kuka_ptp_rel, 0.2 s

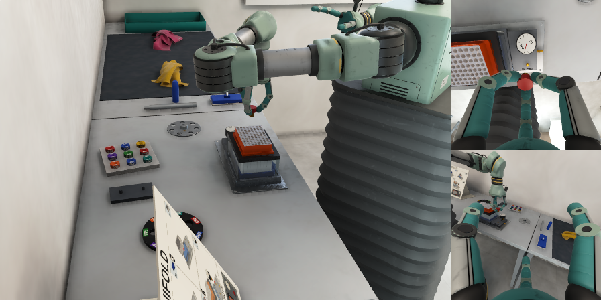R joints 8 38 21 128 -93 84 -131, 397 -210 290, 38 92 -7, 87 -38 -30, 142, tips 0 -82 147, 71 41 147, -71 41 147. L joints 82 49 -81 129 124 -117 -74, 391 205 137, 4 1 -100, 97 -23 3, 22, tips 0 18 146, 17 -10 146, -17 -10 146. Torso joints 419. Base. Camera -301 1186 683, 54 -68 -50, -77 -64 2

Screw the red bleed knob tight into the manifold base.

R: PTP_REL {A1 -0.01, A2 -0.01, A3 0.02, A4 0.13, A5 -0.03, A6 -0.02, A7 0.11}
L: PTP_REL {A1 -5.03, A2 -1.19, A3 -0.22, A4 -1.04, A5 -5.33, A6 1.42, A7 -1.92}
L: GRIP(6.9)
